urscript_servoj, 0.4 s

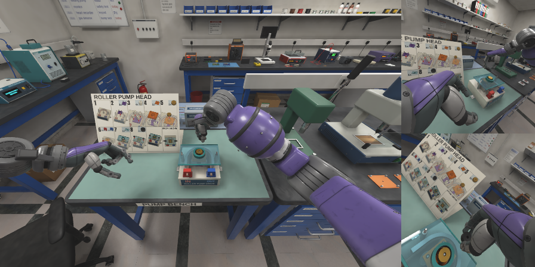R joints 72 19 -52 98 33 -86 37, 544 -3 169, 0 0 -100, 95 33 0, 18, tips 16 29 124, 24 61 126, 6 62 125, -10 42 56. L joints 52 91 -56 115 138 -33 -12, 382 247 185, -18 -68 -71, -97 25 0, 26, tips 15 -19 125, 15 -75 125, 6 -43 74, -10 -41 66. Torso joints 495. Base. Head 0 41. Camera 134 0 546, 75 0 -66, 0 -100 0
servoj([1.2531, 0.3295, -0.9146, 1.7154, 0.5810, -1.4991, 0.6443]) # right
rq_move(208) # right
set_thumb([0.016, 0.029, 0.124]) # right
set_index([0.024, 0.061, 0.126]) # right
set_middle([0.006, 0.062, 0.125]) # right
set_ring([-0.010, 0.042, 0.056]) # right
servoj([0.9059, 1.5954, -0.9707, 2.0014, 2.4052, -0.5726, -0.2094]) # left
rq_move(187) # left
set_thumb([0.015, -0.019, 0.125]) # left
set_index([0.015, -0.075, 0.125]) # left
set_middle([0.006, -0.043, 0.074]) # left
set_ring([-0.010, -0.041, 0.066]) # left
set_torso([0.495])
set_base([0.000, 0.000, 0.0000])
set_head([0.0014, 0.7217])

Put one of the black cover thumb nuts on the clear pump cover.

servoj([1.2347, 0.1881, -1.0283, 1.7416, 0.4753, -1.5517, 0.7820]) # right
rq_move(246) # right
set_thumb([0.016, 0.038, 0.122]) # right
set_index([0.023, 0.055, 0.124]) # right
set_middle([0.006, 0.057, 0.124]) # right
servoj([0.9065, 1.5959, -0.9700, 2.0030, 2.4037, -0.5716, -0.2072]) # left
rq_move(185) # left
set_index([0.014, -0.076, 0.125]) # left
set_base([0.000, 0.000, 0.0004])
